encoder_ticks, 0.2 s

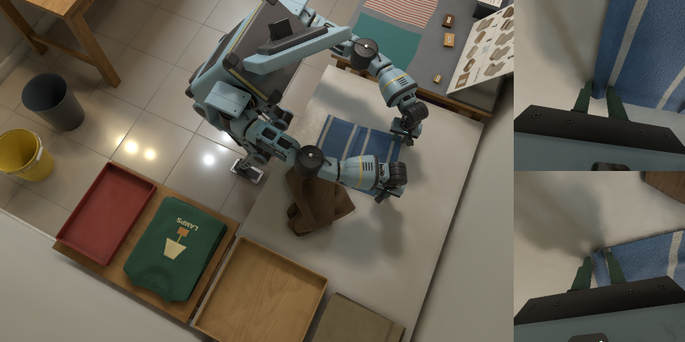R joints 122 13 -91 38 89 -87 -68, 705 -200 15, 1 -1 -100, -100 -5 -1, 27. L joints 122 -1 -94 34 -88 86 -46, 681 59 16, 1 -1 -100, -99 -15 0, 28. Torso joints 297. Base. Camera 548 -854 1543, -20 31 -93, 89 46 -4
3433,2198,1011,2475,3066,1059,1270,27,3440,2032,983,2435,1049,3028,1527,28,297,0,0,2048

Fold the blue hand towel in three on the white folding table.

3429,2203,1011,2487,3065,1061,1275,25,3439,2035,980,2446,1046,3028,1536,25,297,0,0,2048
